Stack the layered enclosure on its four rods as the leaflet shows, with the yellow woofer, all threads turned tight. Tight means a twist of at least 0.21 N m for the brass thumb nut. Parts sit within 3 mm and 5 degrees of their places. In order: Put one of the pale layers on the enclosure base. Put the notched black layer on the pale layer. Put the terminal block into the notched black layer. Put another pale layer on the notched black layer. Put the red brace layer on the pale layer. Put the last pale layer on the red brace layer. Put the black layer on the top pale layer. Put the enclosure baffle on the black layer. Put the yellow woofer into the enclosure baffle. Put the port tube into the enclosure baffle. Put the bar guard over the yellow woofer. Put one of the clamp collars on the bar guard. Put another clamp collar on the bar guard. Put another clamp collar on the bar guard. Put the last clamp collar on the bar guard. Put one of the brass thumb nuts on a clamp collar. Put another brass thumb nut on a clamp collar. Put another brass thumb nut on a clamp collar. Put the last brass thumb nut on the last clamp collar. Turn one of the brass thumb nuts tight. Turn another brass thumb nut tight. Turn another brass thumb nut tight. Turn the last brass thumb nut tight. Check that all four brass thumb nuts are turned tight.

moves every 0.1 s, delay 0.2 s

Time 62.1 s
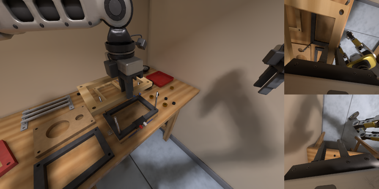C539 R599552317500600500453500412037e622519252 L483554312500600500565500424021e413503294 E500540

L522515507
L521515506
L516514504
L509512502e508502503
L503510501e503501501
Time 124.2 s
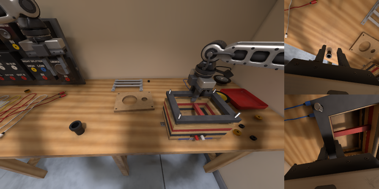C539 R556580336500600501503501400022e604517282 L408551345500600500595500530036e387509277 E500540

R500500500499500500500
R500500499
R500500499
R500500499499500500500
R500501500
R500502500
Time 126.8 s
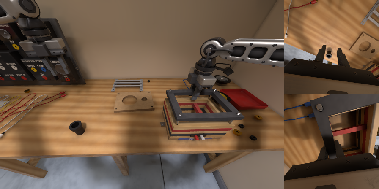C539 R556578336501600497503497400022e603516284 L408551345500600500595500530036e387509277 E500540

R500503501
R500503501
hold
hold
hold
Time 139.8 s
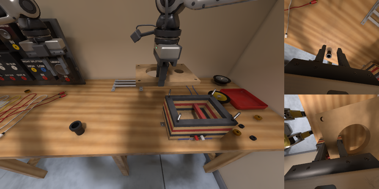C539 R518548322499600499496501600034e582487282 L408551345500600500595500530036e387509277 E500540

R526507487
R514509493
R505508498
R502507500
R500505500
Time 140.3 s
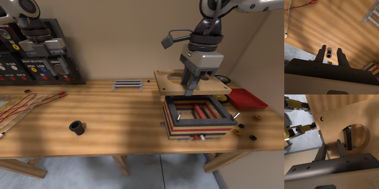C539 R533552314500600499497501600034e594490275 L408551345500600500595500530036e386509277 E500540

R500503500
hold
hold
hold
R503500498
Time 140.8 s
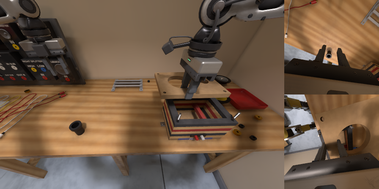C539 R533554314500600499497501600034e594490276 L408551345500600500595500530036e387509277 E500540

R507503494
R514506489502501500500
R520508485
R523510482
R522511482
R517511486
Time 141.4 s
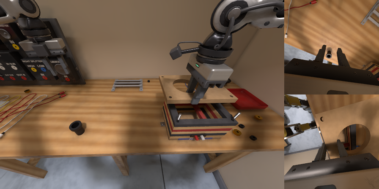C539 R540557308499600500498500600034e603494269 L408551345500600500595500530036e386509277 E500540

R511510491
R505509496
R501508499500500499500
R500507500
R500504500
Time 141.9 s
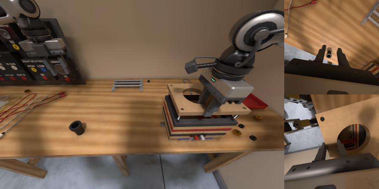C539 R547564303499600500498500600034e608499266 L408551345500600500595500530036e386509277 E500540

R500501500
hold
hold
R500501501
R500504501
R500508500
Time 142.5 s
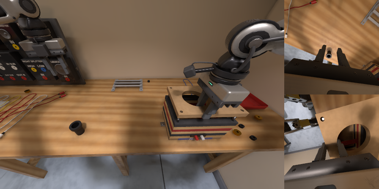C539 R547565303500600499498501600034e608499267 L408551345500600500595500530036e387509277 E500540

R500511500
R500513500501499500500e499501503
R500513500e499501503
R500510500e499501502
R500508500
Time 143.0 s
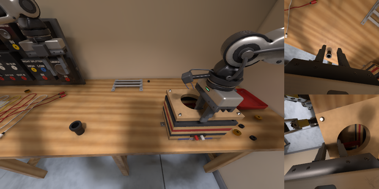C539 R547572303500600500497500600034e608501268 L408551345500600500595500530036e386509277 E500540

hold
hold
hold
R500498500500500503500
R499492500501501506500
hold
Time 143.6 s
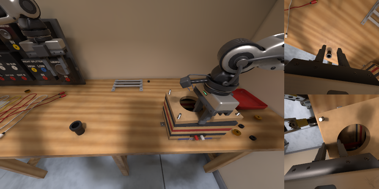C539 R547573303500600500497500600034e608501268 L408551345500600500595500530036e387509277 E500540

R498498501
R498500500
R499499499
R500499498
R501499498
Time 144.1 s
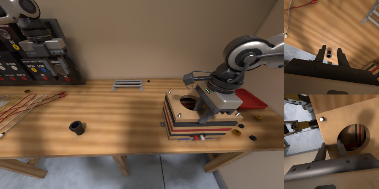C539 R546572303495600500498500600034e610502266 L408551345500600500595500530036e386509277 E500540

R502499500
R503499501500500500500
R501499502
R500499503
R499501502
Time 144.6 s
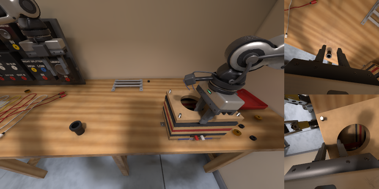C539 R547572303495600500497500600034e610503266 L408551345500600500595500530036e387509277 E500540

R499503500
R499506499
R500506499
R500503500e502506502
Re502505501
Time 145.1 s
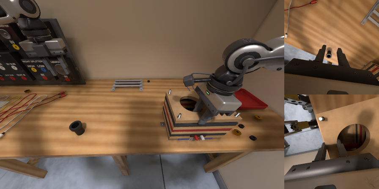C539 R547574303495600500497500600034e610503267 L408551345500600500595500530036e386509277 E500540

hold
hold
R500501500500500500515
hold
hold
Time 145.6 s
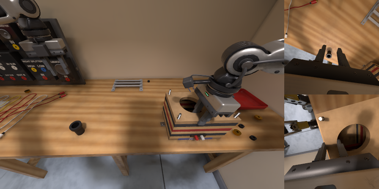C539 R547574303495600500497500600036e611505267 L408551345500600500595500530036e387509277 E500540

hold
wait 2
R501493500
R502484502500501500500
R508476507500503500500
R516472513499506500486
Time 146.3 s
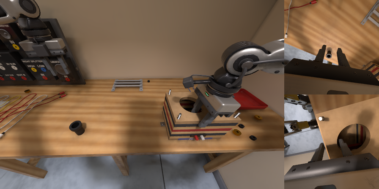C539 R547573303495600500498500600049e611504266 L408551345500600500595500530036e387509277 E500540

R527476523499511499500
R536483531499514499500e503500494
R543490537500517499500e504507499
R547493540500519499500e503511504
R549496541499519498500
